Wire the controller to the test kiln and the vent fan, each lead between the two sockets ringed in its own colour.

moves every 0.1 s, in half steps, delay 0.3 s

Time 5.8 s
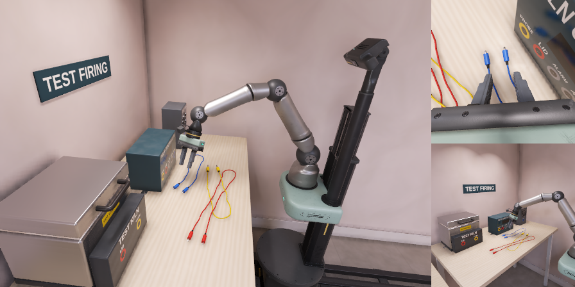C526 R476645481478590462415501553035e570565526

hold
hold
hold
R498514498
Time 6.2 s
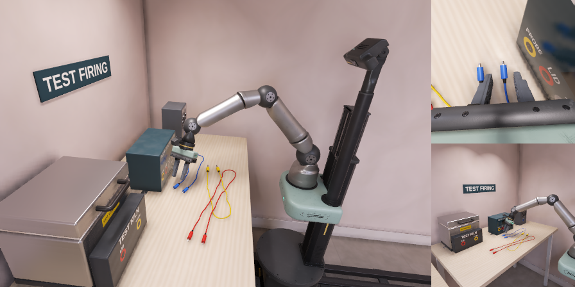C526 R471652476478589460413500549035e566569525

R496528492
R494538490500498500500
R494536490
R496530492
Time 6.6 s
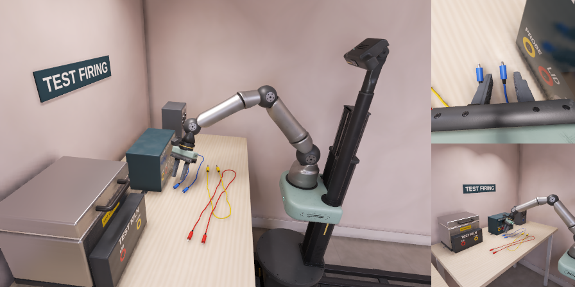C526 R471654476477589460413500549035e565570525

R498522494
hold
hold
R500502498500500500465
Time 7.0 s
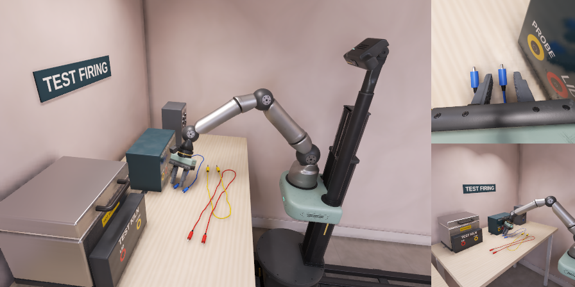C526 R470661474478589460412500548035e561573525

hold
hold
hold
hold
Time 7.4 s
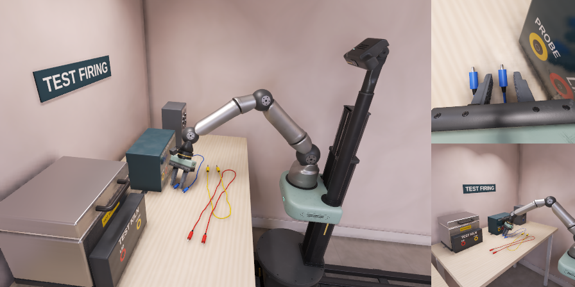C526 R470662474478589460412500548015e561573524

hold
R498482504500504500500
R500462508500508498500
R506452518500520498500
R510458530500530500500
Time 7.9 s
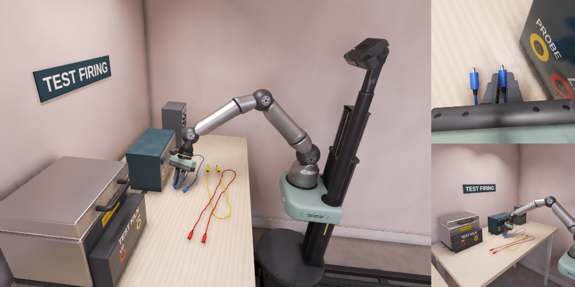C526 R470661474477589460413500549012e562573524

R512468544500536500500
R513478552502538500500
R515486554502538498500
R517492554500538498500
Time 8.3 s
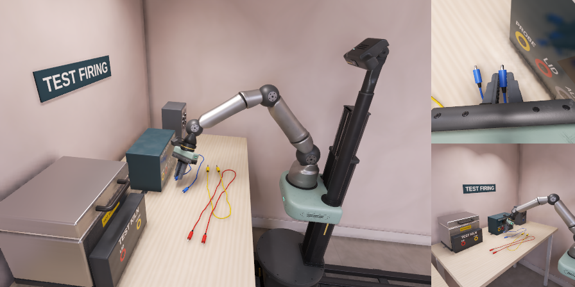C526 R472652480470589465425501566012e570565524

R515496556500536500500
R517496556502536500500
R517498556502538498500
R517500554500538498500
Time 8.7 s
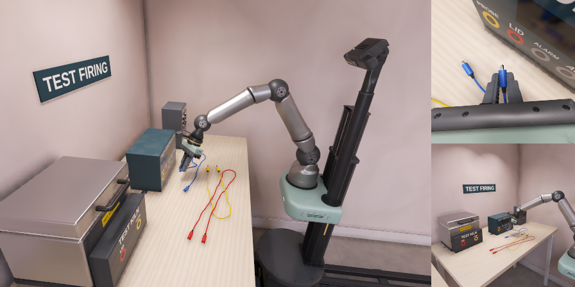C526 R476650493462589475447501585012e579559523

R515498556500538500500
R513498558502538500500
R509498556502536498500
R505500556500536498500
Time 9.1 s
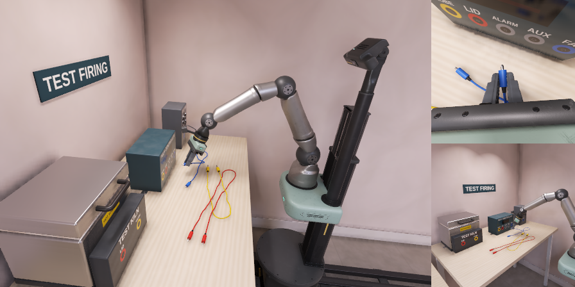C526 R479649505457590487473501596012e585556521

R493498552500536500500
R478498546502530500500
R468500528502518500500
R466500512
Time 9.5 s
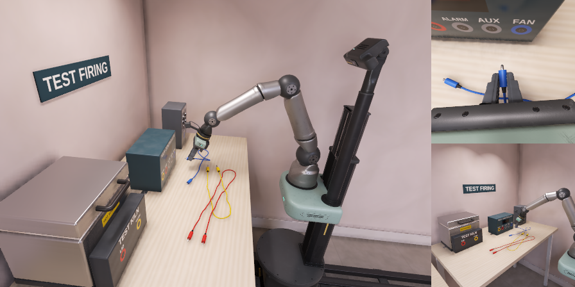C526 R480649517456590500501501600012e587555518

R478500504
R492500502500500500500
hold
hold
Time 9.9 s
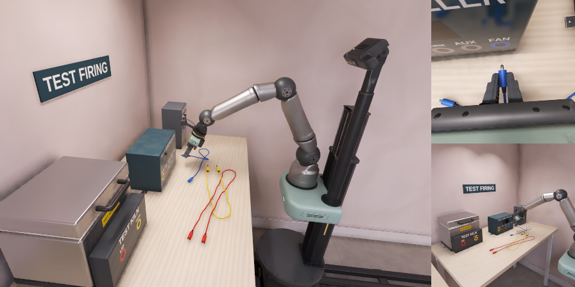C526 R474649521457590504509500600012e582558517

hold
R490498500
R478498500500498502500
R474500500
R476500502
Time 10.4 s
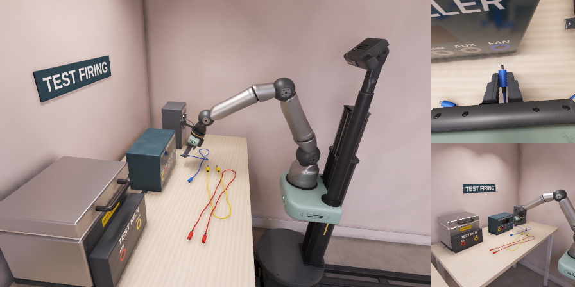C526 R474648521456590504509500600012e581558517

R482500500
R488500500
R490500500
R488500500
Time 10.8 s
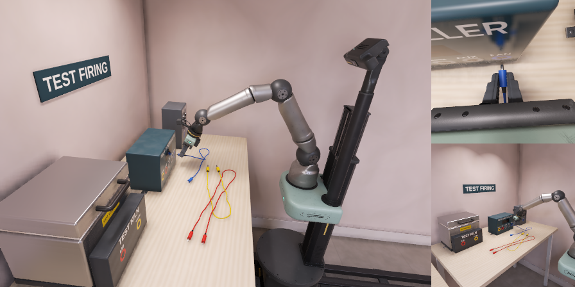C526 R468648522456590504509500600012e577560518

R488500500
R488500500
R486500500
R484500500
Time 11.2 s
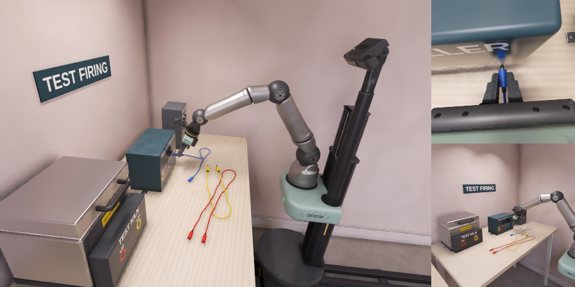C526 R466648522456590504509500600012e576562518

R482500500
R482500500
R484500500
R480500500
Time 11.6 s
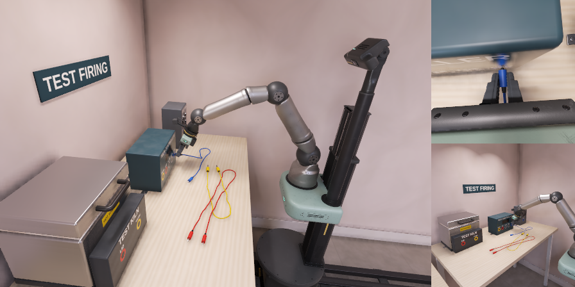C526 R465648522457590504509500600012e574563518

hold
hold
R500500500500500502500
R500498500500500506500
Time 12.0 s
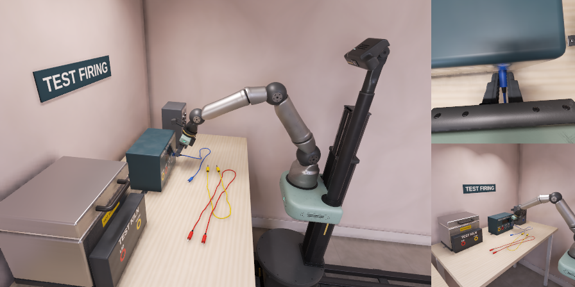C526 R464649522458591504509500600012e573563518

hold
R500498500
hold
hold
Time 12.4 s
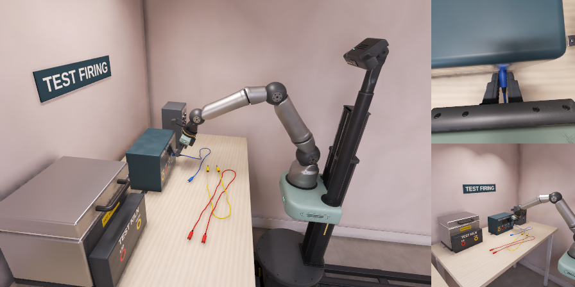C526 R464649522456590504509500600012e574563518

R500498500500500500523
hold
hold
hold
R506490500
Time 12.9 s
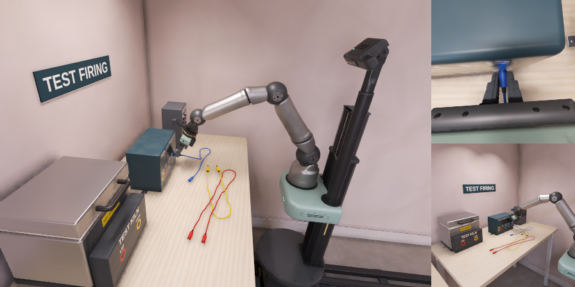C526 R464648522456590504509500600030e574563518

R516470498
R520454498500492500500
R520452496500476500500
R520466488500466500500
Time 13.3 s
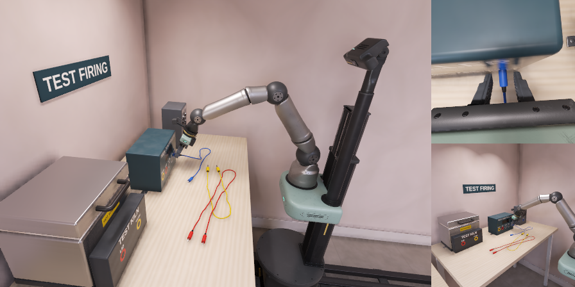C526 R465647522456590504509500600035e576561518

R524486474498462500500
R524500466498462500500
R522508466500462500500
R522510462500462500500
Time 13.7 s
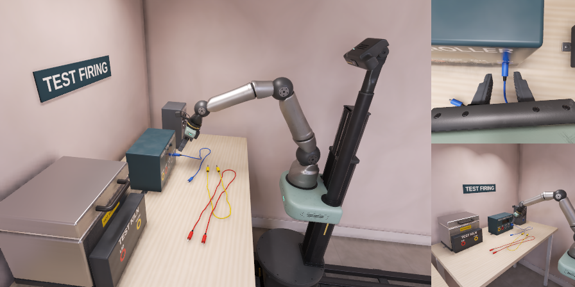C526 R470638519456590495490500599035e582557523

R522512462500462500500
R522512464498462500500
R520514464498462500500
R520516466500462502500
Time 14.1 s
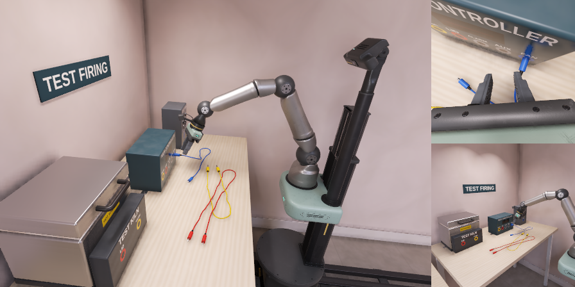C526 R475640511459590483462500592035e584556526

R520516464500462502500
R520516464500462500500
R520516466500462500500
R520518466498462500500
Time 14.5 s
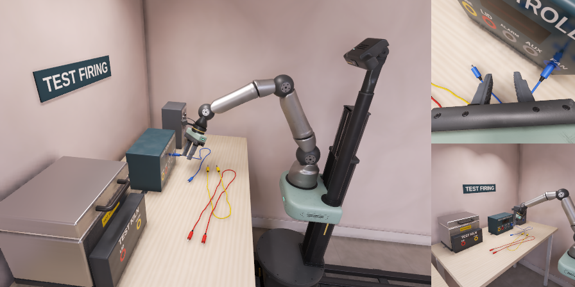C526 R479643503465589471436500577035e583557529

R520520468498462500500
R516524472500470500500
R514530476500482500500
R510524482500492500500
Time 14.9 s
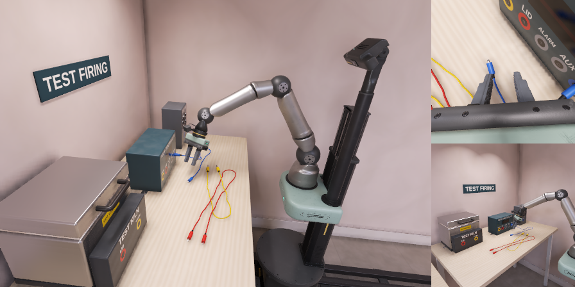C526 R483647496475589462417500555035e580559532

R504512494
hold
hold
hold
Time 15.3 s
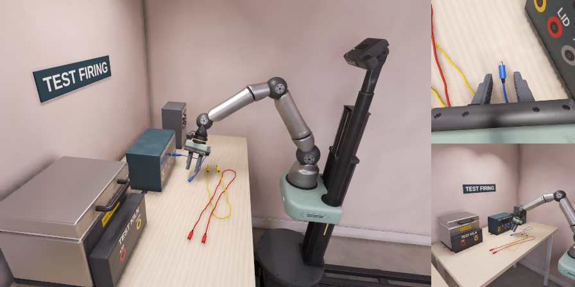C526 R486652491480589459411500545035e577560532

R498514496500498500500
R496528490
R494538486500498500500
R496538488500496500500
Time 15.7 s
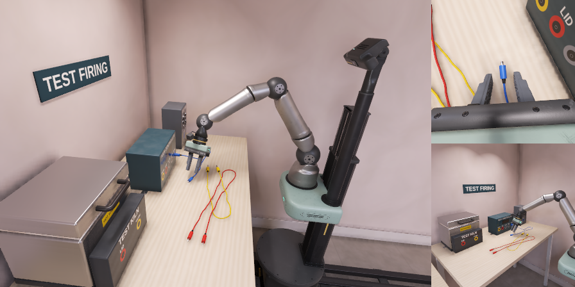C526 R486653491480589459410500544035e577561532

R496532492
R498520494
R500510496
hold
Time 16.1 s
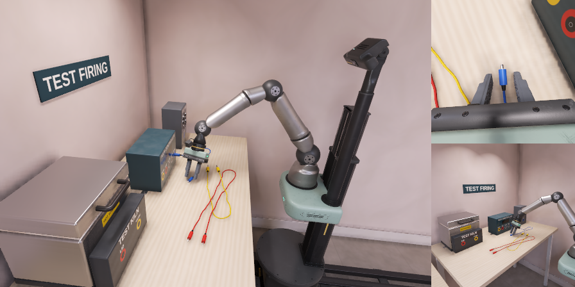C526 R484661488481589459409500542035e572564532

hold
R500502500500500500465
hold
hold
hold
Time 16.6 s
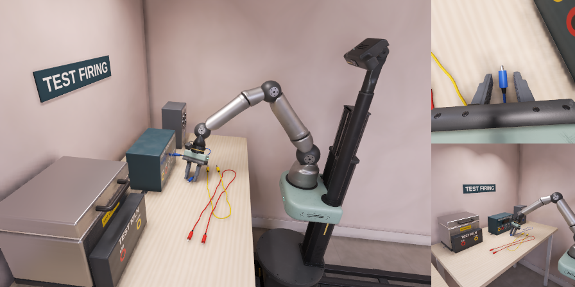C526 R484662488481589459409500542035e572565532

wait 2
R516488500500502500500
R536472500500506498500
R554454509500516500500
R560448525502528500500
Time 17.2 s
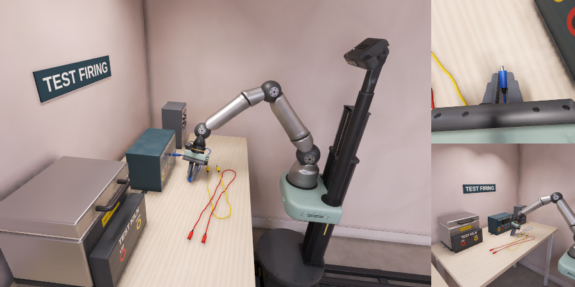C526 R485662488481589459409500543012e573563532

R545456560502534498500
R517474590500536498500
R497490606500536498500
R491496606500536498500
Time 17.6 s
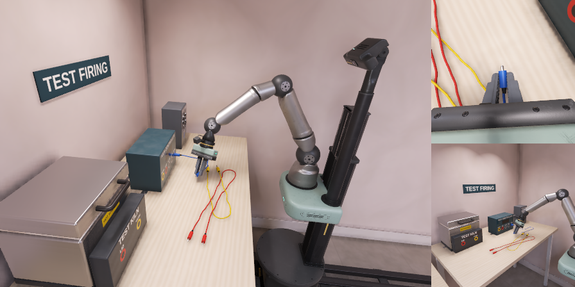C526 R496652492474589463417500556012e590553530

R487498606500536498500
R485500608502536498500
R485498606502536500500
R487498606502538500500
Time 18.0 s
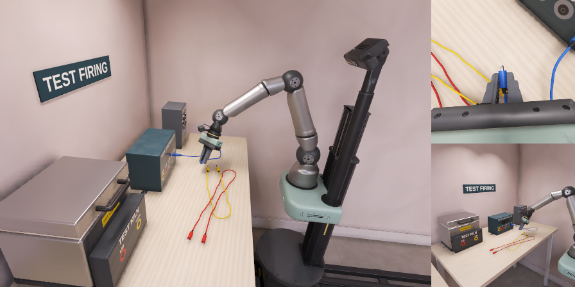C526 R496650515466589471436501577012e595552534

R487498606502538500500
R485498606500536498500
R487498606500536498500
R487500606502536500500
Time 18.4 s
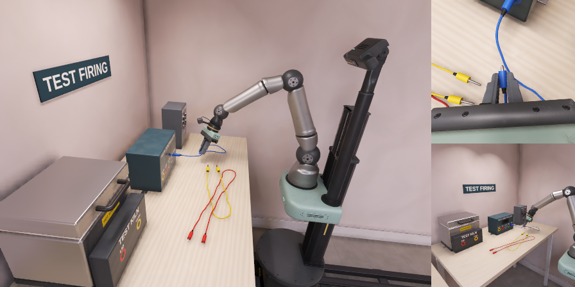C526 R494649538460590482460501592012e595552536

R483498604502536500500
R477498602502536500500
R465498590502532500500
R453500572500526500500
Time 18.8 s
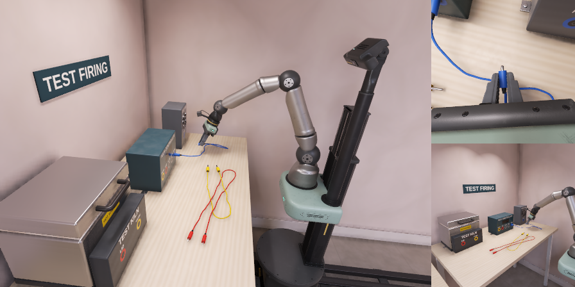C526 R491649562457590494487501599012e591554540

R452502542500516500500
R462500516
R480498502
hold
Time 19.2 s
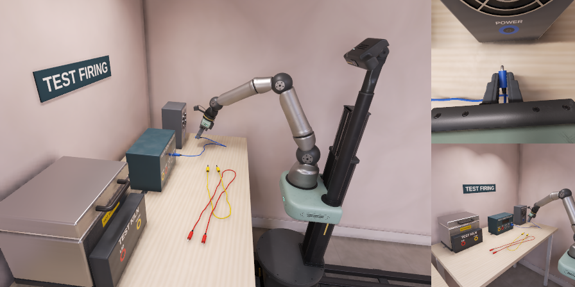C526 R483649580458591503509501600012e582559544

hold
hold
R498500500
R488500500500498500500
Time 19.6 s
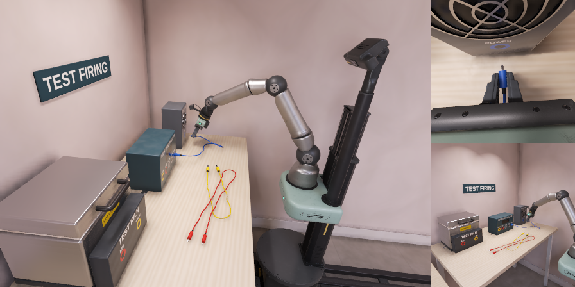C526 R480648581457590504510500600012e580560544

R476500500
R472500500500498500500
R474498502
R482500502
R488500500
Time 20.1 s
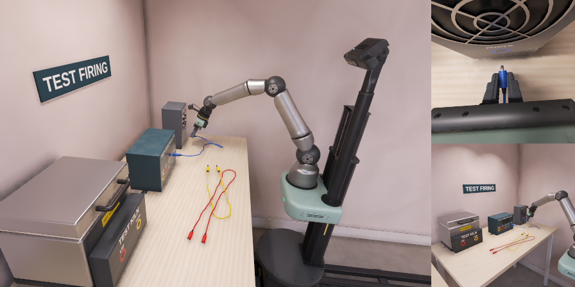C526 R476648581457590503509500600012e577563545

R490500500
R488500502
R488500502
R488498500
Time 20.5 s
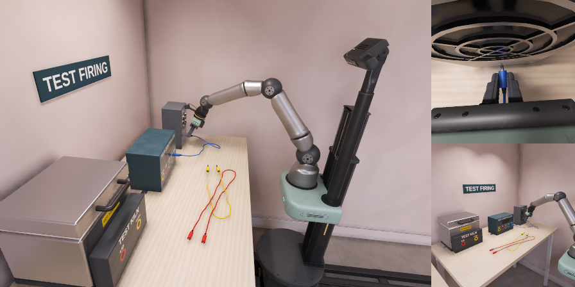C526 R472648581457590503508500600012e575564545

R486498500
R482500500
R482500500
R482500500
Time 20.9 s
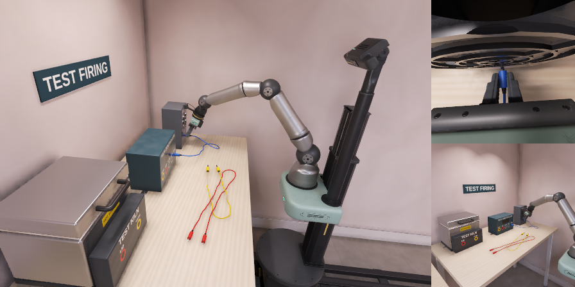C526 R471648582458591503509501600012e573566546

R482498500
R480498500
hold
hold
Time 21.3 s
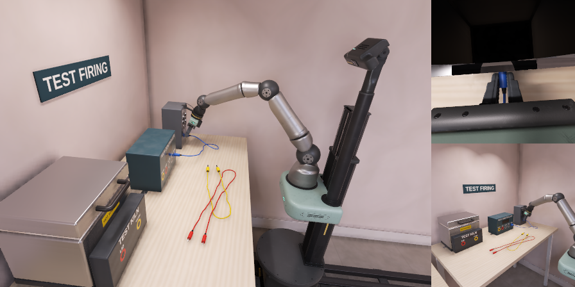C526 R469648582459591503508501600012e572567546

hold
hold
hold
hold
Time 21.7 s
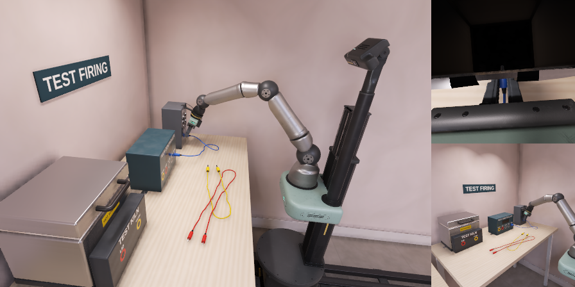C526 R469648582460592503508501600012e571567546

hold
hold
hold
hold
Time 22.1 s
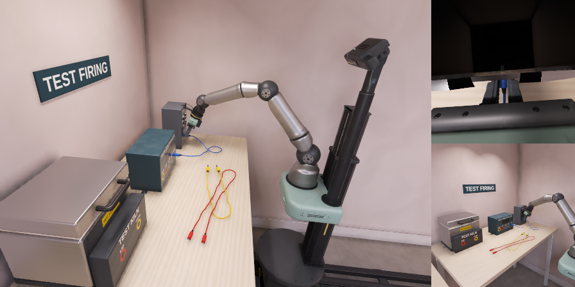C526 R469649582460592503508501600012e571567546

R500500500500500502500
R502498500502500506500
R504498498
hold
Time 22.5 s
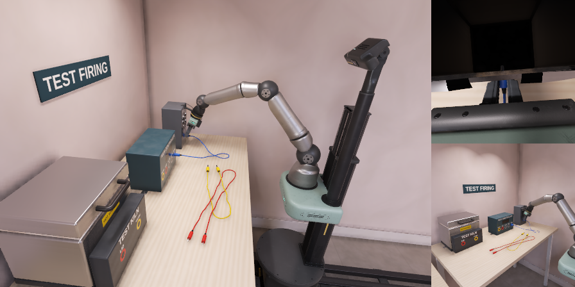C526 R469649582460592503509501600012e572567546

hold
R500500500
hold
hold
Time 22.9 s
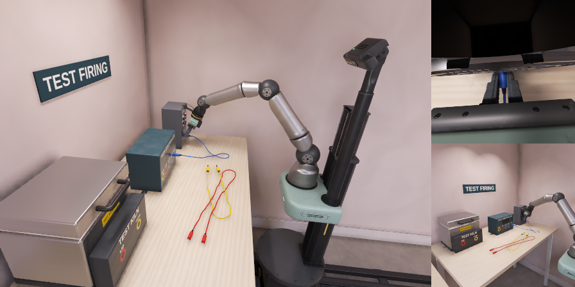C526 R469649582457590504509500600012e573566545

hold
R502500500500500500523
hold
hold
hold
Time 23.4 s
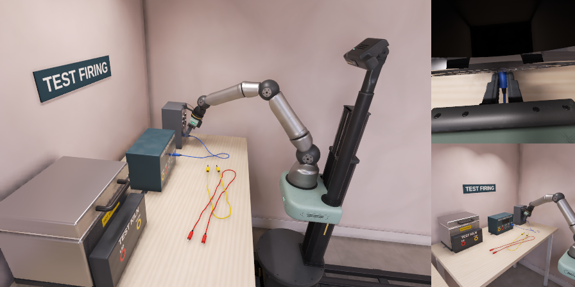C526 R469649582457590504509500600013e573566546

R504492500
R514472498
R522454490500498500500
R526444470500492500500
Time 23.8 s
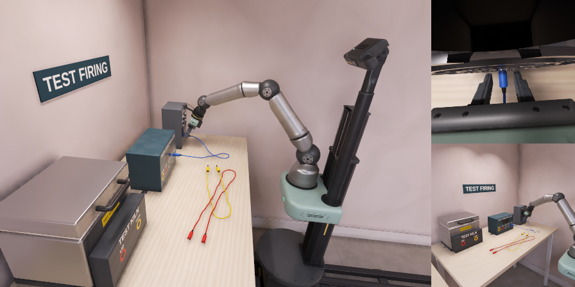C526 R470648582457590504509500600035e573566545

R525452444498484500500
R519474418498478500500
R515496400500476500500
R513506392500474500500
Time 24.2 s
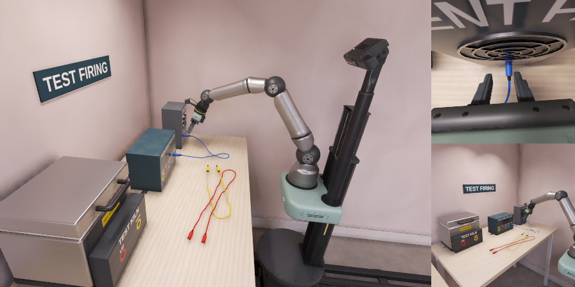C526 R475637575457590501502500600035e581560542

R515506394500474500500
R513508394500474500500
R513508394500474500500
R513508394498476500500
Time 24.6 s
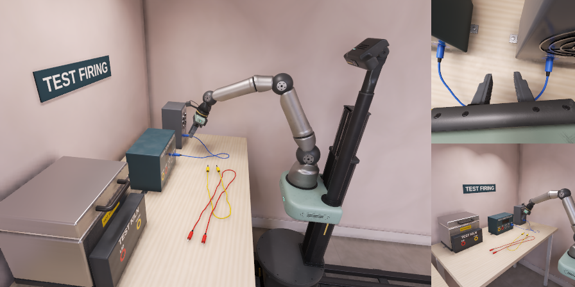C526 R478638552457590492483500599035e586556537

R513506394498476500500
R513506394500474500500
R513508394500474500500
R515508394498474500500
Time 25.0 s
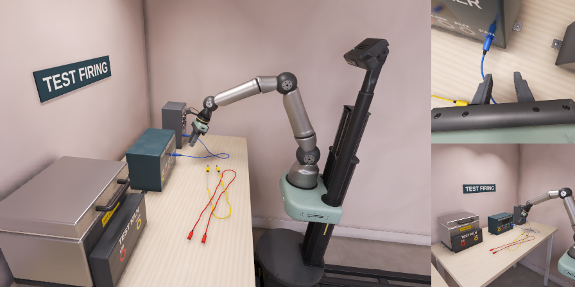C526 R480639529459590484465501594035e588554532

R515506396498474500500
R513506394500476500500
R513508394500476500500
R513508394498474500500
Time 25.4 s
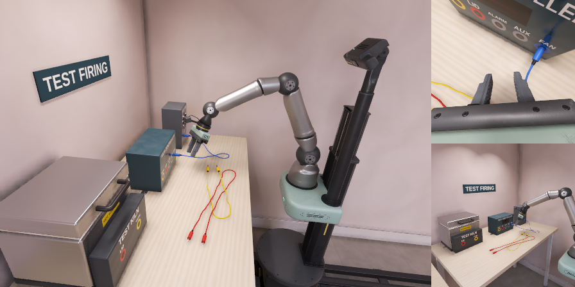C526 R483641505463590476447501585035e588554528

R513506396498474500500
R513506394500474502500
R513508394500474502500
R513508394498476500500
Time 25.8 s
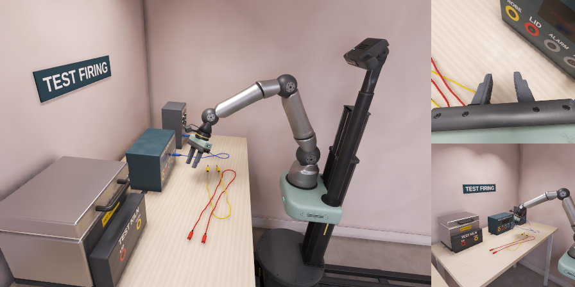C526 R485642482469590469432501573035e584556523

R513508394498476500500
R513506396500474500500
R513506394500474500500
R513508394498476502500
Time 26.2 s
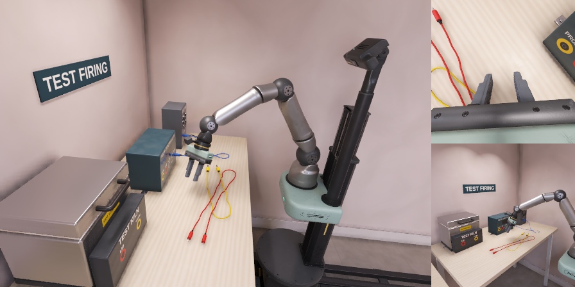C526 R488644458475590463419501559035e579560517

R515508394498476502500
R513506396500474500500
R513510396500476500500
R513516398498478500500
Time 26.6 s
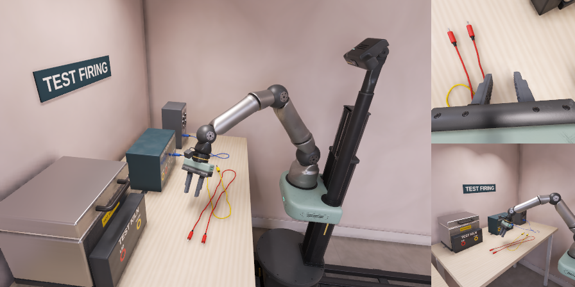C526 R490646434481589459409500542035e572566508

R511520410498482500500
R507526440
R506522466500498502500
R502512486
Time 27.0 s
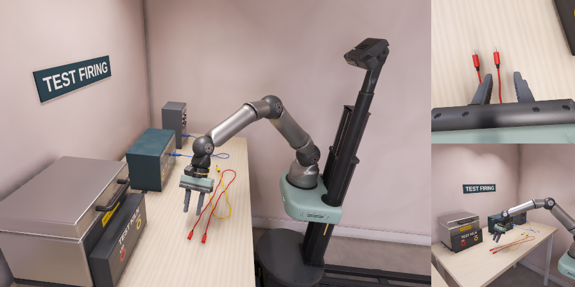C526 R493649413489589456403501526035e565576497

hold
hold
hold
R498512496
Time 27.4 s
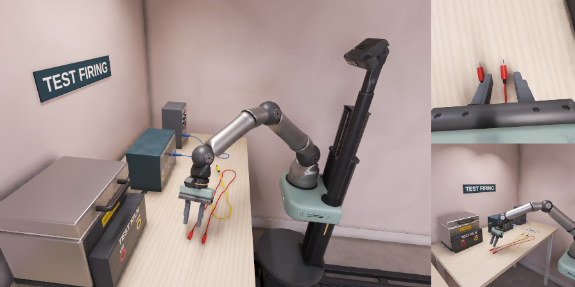C526 R493652408489589456403500525035e564578494

R498526492498498500500
R498536488
R496536490
R498532490
R498522494
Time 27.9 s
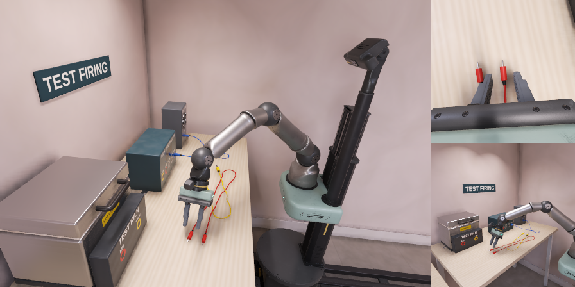C526 R493656407489589455403500524035e562581493

hold
R500504500
R500500500500500500465
hold
